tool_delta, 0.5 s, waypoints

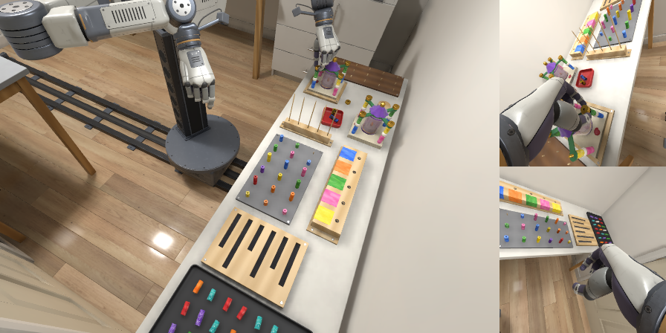R -101 507 589, 1 100 0, 38 0 -92, 17, tips 15 24 125, 15 69 126, 6 43 74, -10 40 66, -22 39 60. L 282 600 903, 0 100 0, -30 0 95, 7, tips 15 -32 124, 15 -62 125, 6 -45 63, -10 -42 56, -22 -42 51. Base. Camera 1517, 3 81 58, 100 -4 0

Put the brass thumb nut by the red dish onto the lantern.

R500500500500500500501t500500500i500500500m500500500r500499499l500500499 L499500500500500582493t501483494i502516494m500500500r500500500l500500500 B499500500
